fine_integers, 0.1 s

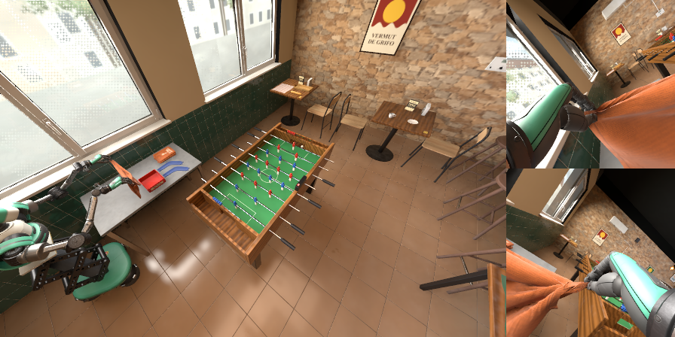R 746 -161 362, 64 1 -77, 77 0 64, 0, tips 8 46 124, 19 54 126, 4 53 128, -12 47 122, -27 49 109. L 739 270 358, 63 3 -77, -77 -3 -63, 1, tips 15 -41 124, 21 -56 127, 6 -58 126, -13 -48 122, -28 -49 110. Base. Camera 796 -1573 1436, 48 46 -74, 64 -76 -6
74640,-16119,36170,18173,18333,6642,0,799,4589,12378,1947,5361,12641,371,5334,12782,-1231,4728,12201,-2710,4880,10915,73893,27010,35819,-18596,17802,-6328,70,1497,-4144,12419,2138,-5625,12694,567,-5803,12615,-1274,-4785,12209,-2798,-4915,10957,0,0,0

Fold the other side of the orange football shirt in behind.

72775,-15411,34109,18257,18414,6546,0,1702,6552,11664,1928,3677,12038,457,4282,12260,-1231,4722,12201,-2702,4877,10915,71960,27785,33758,-18640,17932,-6245,0,2134,-8165,10053,1887,-2857,11363,497,-4423,11918,-1273,-4776,12207,-2793,-4911,10957,5,5,3
